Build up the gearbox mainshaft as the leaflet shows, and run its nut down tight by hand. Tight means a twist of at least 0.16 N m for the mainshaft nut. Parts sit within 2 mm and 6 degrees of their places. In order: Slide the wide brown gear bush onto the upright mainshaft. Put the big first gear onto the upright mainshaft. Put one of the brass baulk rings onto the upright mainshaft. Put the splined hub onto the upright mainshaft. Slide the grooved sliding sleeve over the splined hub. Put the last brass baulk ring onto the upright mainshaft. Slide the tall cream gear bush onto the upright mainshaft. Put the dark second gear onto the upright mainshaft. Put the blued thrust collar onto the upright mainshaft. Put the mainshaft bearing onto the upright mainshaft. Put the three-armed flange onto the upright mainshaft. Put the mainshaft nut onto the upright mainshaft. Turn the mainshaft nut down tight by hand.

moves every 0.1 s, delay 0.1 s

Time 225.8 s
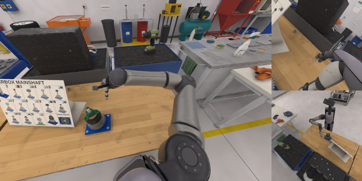C548 R459596340465593487459497591078t512494604i520585605m505584606r492534555e559568321 E465548

R519527556496504508500e518514491
R518527555497504508500e514513493
R518527555497505508500e507510496
R518527555497505508500e503509498
R518527555496505509500e497510501
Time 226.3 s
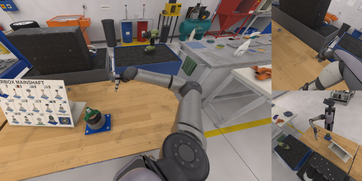C548 R467607363454587484464498593078t512494604i520585605m505585605r492534555e565573318 E465548

R517527555496505509500e492513503
R517528554496505508500
R517527553497504508500
R516524548498503505500
R514520542
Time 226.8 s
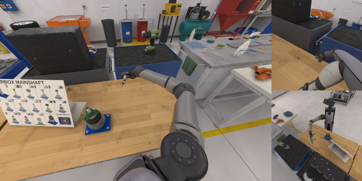C548 R474619388442580482471500596078t512494604i520585605m505585605r492534555e560578320 E465548

R510515532
R507511522
R503505512
R501502504
R500500500
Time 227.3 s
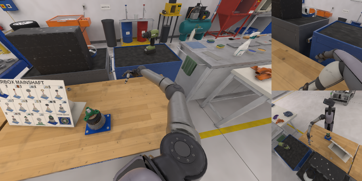C548 R478625400441579482472500596078t512494604i520585605m505585605r492534555e551582322 E465548

hold
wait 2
Re500493501
Re499487503
Re498483504
Re498483503
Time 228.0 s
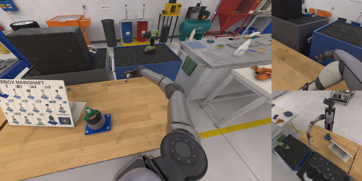C548 R478626400441579483472500596078t512494604i520585605m505585605r492534555e551581323 E465548

Re498484502
Re497484502
Re496485502
Re496486502
hold
